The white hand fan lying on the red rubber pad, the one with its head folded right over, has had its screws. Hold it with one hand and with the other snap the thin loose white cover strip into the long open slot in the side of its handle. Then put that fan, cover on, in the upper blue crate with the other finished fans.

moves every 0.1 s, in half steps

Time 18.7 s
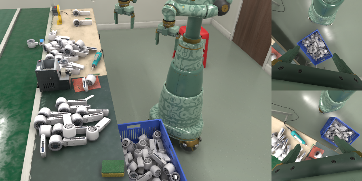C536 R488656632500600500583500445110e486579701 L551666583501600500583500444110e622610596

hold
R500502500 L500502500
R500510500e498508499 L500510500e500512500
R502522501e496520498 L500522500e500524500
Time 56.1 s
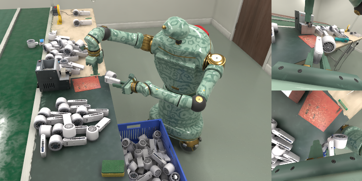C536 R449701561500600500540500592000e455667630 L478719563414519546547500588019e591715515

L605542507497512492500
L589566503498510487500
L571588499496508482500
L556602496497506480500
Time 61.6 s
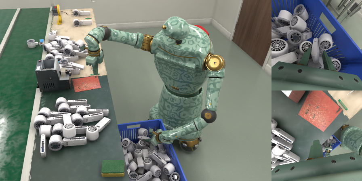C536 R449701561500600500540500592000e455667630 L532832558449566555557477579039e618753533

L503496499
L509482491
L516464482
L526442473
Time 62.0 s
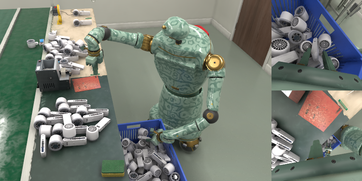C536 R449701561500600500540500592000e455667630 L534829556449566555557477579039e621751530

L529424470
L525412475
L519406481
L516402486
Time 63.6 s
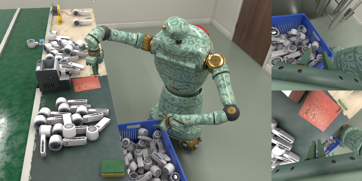C536 R449700561500600500540500592021e455667630 L542786547449566555557478579039e639727511

hold
hold
hold
hold
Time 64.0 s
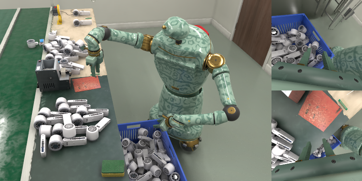C536 R449700561500600500540500592038e455667630 L542786547449566555557478579039e639727512

hold
hold
hold
hold
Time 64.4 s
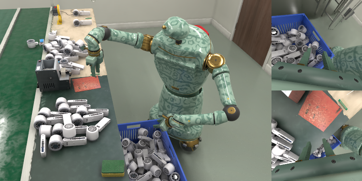C536 R449700561500600500540500592038e455667630 L542786547449566555557478579039e639727512

done
